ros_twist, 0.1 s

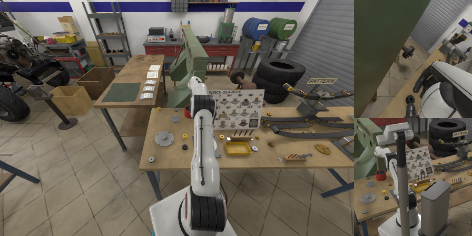R 691 -489 54, 1 -7 -100, -19 -98 6, 17, tips 25 39 154, 24 94 156, 9 61 105, -14 57 94, -30 55 84. Base. Camera 17 120 720, 66 -31 -69, -42 -91 0

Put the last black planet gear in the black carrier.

twist: {linear: {x: -0.020, y: -0.013, z: -0.020}, angular: {x: 0.10, y: 0.10, z: 0.05}}
gripper: {position: 0.017}
thumb: {thumb_x: 0.000, thumb_y: 0.000, thumb_z: 0.000}
index: {index_x: 0.000, index_y: 0.000, index_z: 0.000}
middle: {middle_x: 0.000, middle_y: 0.000, middle_z: 0.000}
ring: {ring_x: 0.000, ring_y: 0.000, ring_z: 0.000}
little: {little_x: 0.000, little_y: 0.000, little_z: 0.000}
cmd_vel: {linear: {x: 0.000, y: 0.000}, angular: {z: 0.00}}
